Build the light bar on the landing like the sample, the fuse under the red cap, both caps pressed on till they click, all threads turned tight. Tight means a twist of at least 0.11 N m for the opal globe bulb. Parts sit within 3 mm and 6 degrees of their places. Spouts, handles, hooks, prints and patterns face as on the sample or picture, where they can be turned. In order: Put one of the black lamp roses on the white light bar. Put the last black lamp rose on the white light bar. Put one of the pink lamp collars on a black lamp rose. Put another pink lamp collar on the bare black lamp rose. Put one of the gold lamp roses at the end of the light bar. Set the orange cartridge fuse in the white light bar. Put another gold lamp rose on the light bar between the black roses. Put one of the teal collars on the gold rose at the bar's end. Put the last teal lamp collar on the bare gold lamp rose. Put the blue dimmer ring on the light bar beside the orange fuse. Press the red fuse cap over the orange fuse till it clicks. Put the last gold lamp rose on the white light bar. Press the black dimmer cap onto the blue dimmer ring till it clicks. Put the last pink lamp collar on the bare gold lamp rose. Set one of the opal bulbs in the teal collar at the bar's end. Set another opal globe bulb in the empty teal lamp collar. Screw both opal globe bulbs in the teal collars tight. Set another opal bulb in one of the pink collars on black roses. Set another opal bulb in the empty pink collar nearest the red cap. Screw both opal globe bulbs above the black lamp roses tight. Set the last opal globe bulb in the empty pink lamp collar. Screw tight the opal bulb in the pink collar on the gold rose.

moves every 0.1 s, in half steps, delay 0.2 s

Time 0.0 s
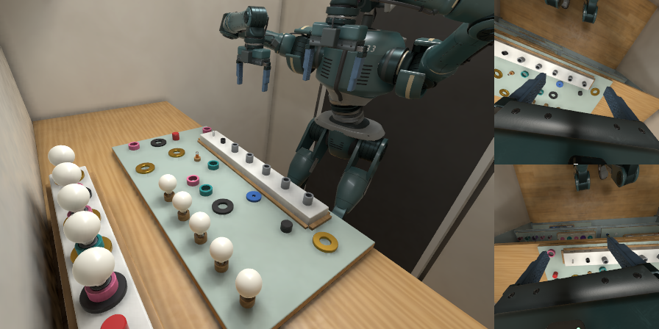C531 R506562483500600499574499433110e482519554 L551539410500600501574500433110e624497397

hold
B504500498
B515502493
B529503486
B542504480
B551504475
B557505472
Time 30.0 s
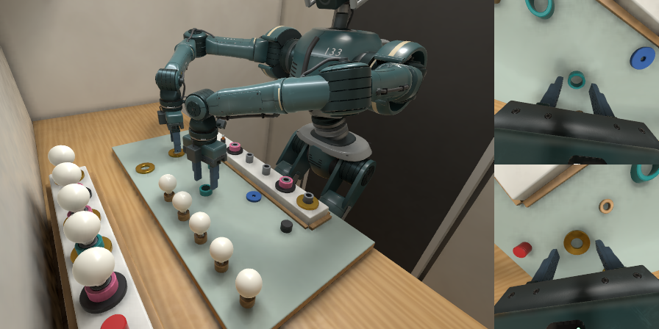C531 R444604442500600500538500407069e452533515 L478605391501600501580500440051e544530363

R500510500 L501510497
R500520500497500499500 L501518497
R500526500 L501524497498500501500
R500528500 L500526500
R502522499 L501520502
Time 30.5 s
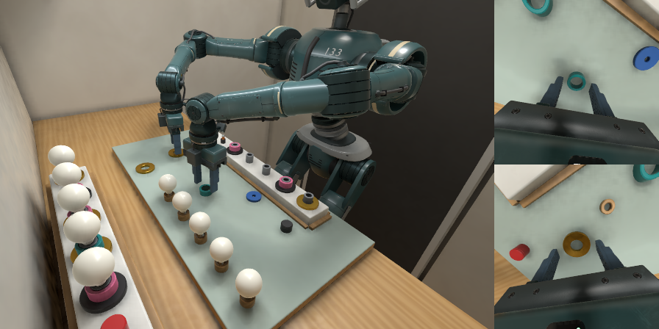C531 R444607442500600499538499407069e452534515 L478607390501600501580500440051e544531363

R500514500 L500514500
R500506500
hold
R500500500500500500460 L500498500500500500460
R500500500500500500460 L500500500500500500460
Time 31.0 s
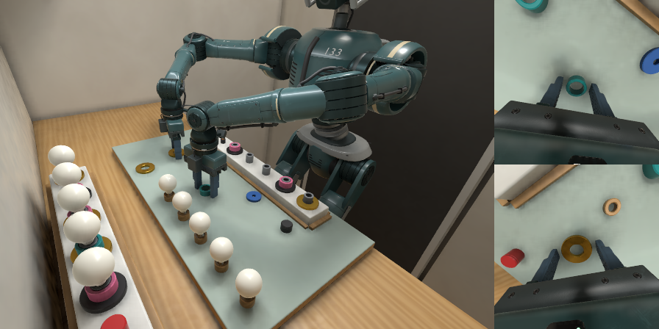C531 R444611442500600499538499407069e452536515 L478611390501600500580499440051e544534364

R500500500500500500460 L500500500500500500460
R500500500500500500460 L500500500500500500460
R500500500500500500490
R500500500500500500490
R500498500500500500490 L502498499
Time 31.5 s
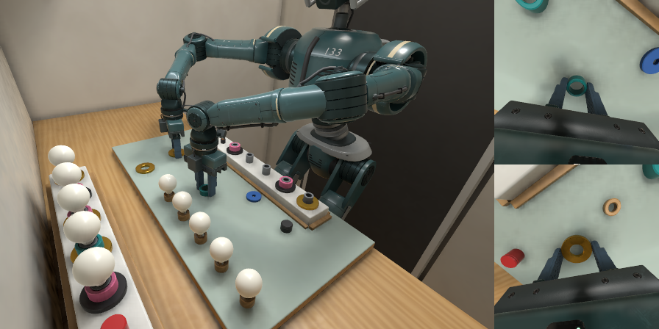C531 R444611442500600499538499407055e452536515 L478611390501600500580499440034e544534364

R504486499 L506486498
R513474496 L513474496
R538464488 L539468492
R563460480 L567466485
R581460472 L588468478
R591466471 L596474478
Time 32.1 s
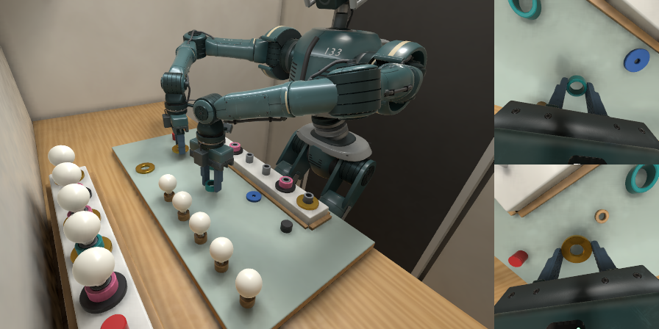C531 R450605440500600499538499407055e452534514 L484606389500600500580500440034e547530360

R595470470 L598478479e584472454
R595472470 L600480477e590474459
R595474470 L600480477e595480463
R595474470 L602480478501498497500e596486471
R595474470 L601480476
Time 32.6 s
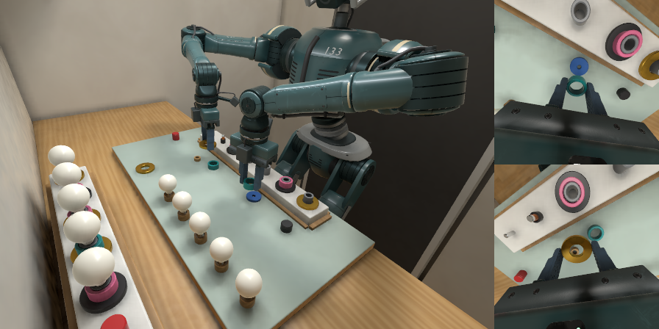C531 R475596432500600499538499407055e452530505 L510599383500600500580500439034e569522347

R595480470e517480427 L600484477
R591492471500498500500 L596488478
R579504473 L586494481
R553518483 L560504485
R525524492 L535510491
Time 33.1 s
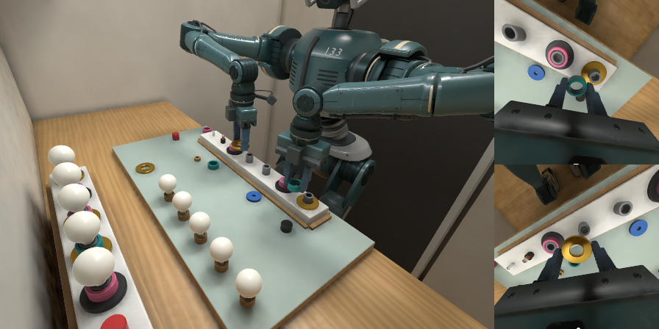C531 R501592424499600500538500408055e456525485 L537594377500600500580500440034e598521341

R506516498 L514508498
L504504499
R500500500
L500500500
hold
R500502500 L500502500
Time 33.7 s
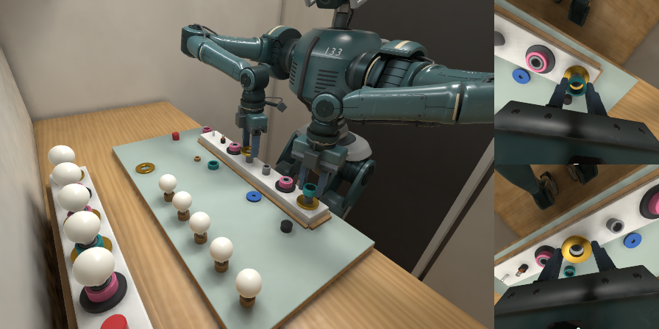C531 R506595422500600499538500408055e458527479 L544596375501600500580500440034e608524342

R502506499 L500506500
R502508499 L498508501501500502500
R500508500 L498508501
R500510500 L500510500
R500510500 L500510500
R500510500 L499510498
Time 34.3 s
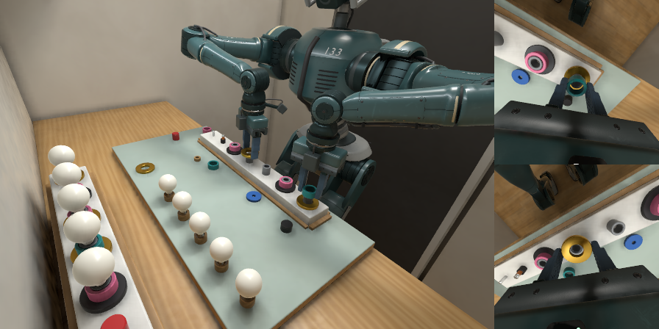C531 R507597422500600499538500408055e458528478 L544597375500600500580500440034e608524341

R500510500 L500510500
R500510500 L500510500
R500510500 L500510500
R500510500 L500510500
R502508499 L500508500
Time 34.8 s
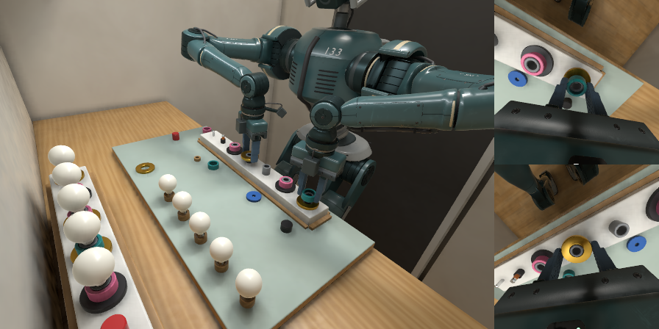C531 R506599422500600500538500408055e458530478 L544600375500600500580500440034e608526341

R500508500 L500506500
R500510500
R500510500
R500510500
hold
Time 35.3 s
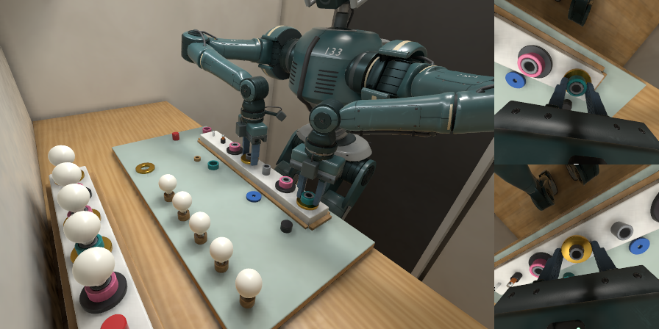C531 R507602422500600499538500408055e458532477 L544602375500600500580500440034e608526341

hold
R500500500500500500510 L500500500500500500510
R500500500500500500509
hold
hold
